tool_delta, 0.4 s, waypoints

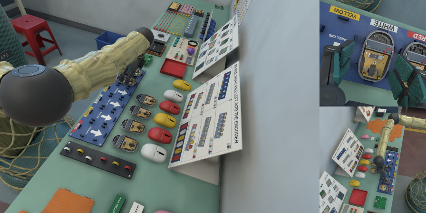R -90 572 688, -30 95 10, 29 -1 96, 71. Camera 632, 10 75 65, 99 -13 0

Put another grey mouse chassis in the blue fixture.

R378425461502500496503
